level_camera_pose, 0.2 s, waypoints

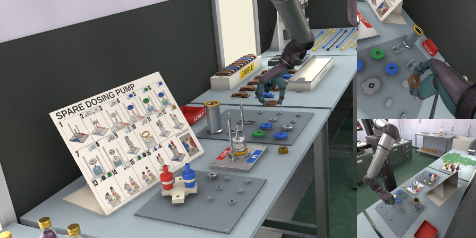R 270 488 1485, 1 100 3, -97 0 25, 36, tips 15 21 124, 24 72 126, 6 73 125, -11 42 56, -22 42 51. Base. Camera 1369, -4 32 95, 99 13 0
R568622621501600503403500525036t500500500i500500500m500500500r500500500l500500500 B500500500

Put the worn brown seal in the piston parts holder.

R567626621501600503403500525021t501512497i499494499m500494499
